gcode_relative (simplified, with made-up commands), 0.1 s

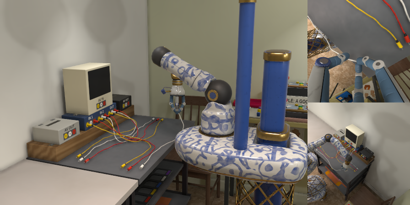R 373 -383 95, -3 12 -99, 30 -95 -12, 16, tips 0 -34 147, 6 -1 144, -7 4 145. Base. Camera -210 1329 608, 38 -89 -25, -92 -39 -2

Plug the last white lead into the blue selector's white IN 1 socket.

G91 G1 X10.1 Y16.2 Z7.2 A-0.6 B-0.3 C3.6 S0.3
